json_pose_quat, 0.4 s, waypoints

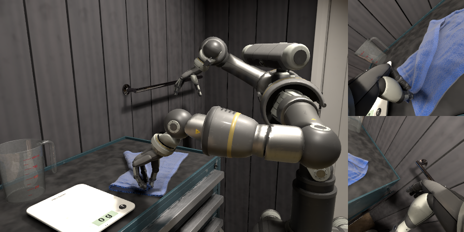R 543 16 1161, 0 0 -100, 100 0 0, 81, tips 13 -10 103, 18 89 104, 3 90 105, -11 90 102, -24 88 86. L 561 490 993, 0 0 -100, -100 10 0, 0, tips 11 -30 106, 14 -44 106, 2 -43 106, -10 -39 102, -23 -40 92. Camera 308 1177 1353, 24 -94 -23, -97 -24 -2
{"right": {"position": [0.543, 0.016, 1.161], "rotation": [0.000, -0.707, -0.707, 0.000], "gripper": 0.081, "thumb": [0.013, -0.010, 0.103], "index": [0.018, 0.089, 0.104], "middle": [0.003, 0.090, 0.105], "ring": [-0.011, 0.090, 0.102], "little": [-0.024, 0.088, 0.086]}, "left": {"position": [0.561, 0.490, 0.993], "rotation": [0.000, 0.673, -0.740, 0.000], "gripper": 0.000, "thumb": [0.011, -0.030, 0.106], "index": [0.014, -0.044, 0.106], "middle": [0.002, -0.043, 0.106], "ring": [-0.010, -0.039, 0.102], "little": [-0.023, -0.040, 0.092]}}

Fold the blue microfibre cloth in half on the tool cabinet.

{"left": {"position": [0.556, 0.490, 0.987], "rotation": [0.000, 0.673, -0.740, -0.001], "thumb": [0.014, -0.051, 0.098], "index": [0.016, -0.031, 0.101], "middle": [0.003, -0.037, 0.103], "little": [-0.023, -0.041, 0.092]}}
